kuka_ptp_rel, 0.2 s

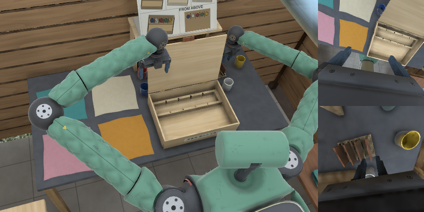R joints 96 59 -100 93 -88 85 -149, 819 -451 122, 0 0 -100, 4 -100 0, 28. L joints 115 41 -90 114 -66 97 -105, 633 100 405, 0 0 -100, 0 -100 0, 110. Torso joints 581. Base. Camera -169 453 1450, 50 -25 -83, -35 -93 7

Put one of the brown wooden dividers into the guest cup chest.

R: PTP_REL {A1 -1.24, A2 -0.74, A3 -0.59, A4 -0.84, A5 -0.56, A6 -1.63, A7 -0.06}
L: PTP_REL {A1 -0.26, A2 0.08, A3 -0.15, A4 0.27, A5 -0.30, A6 -0.28, A7 0.09}
SET_torso({t1 4.6})
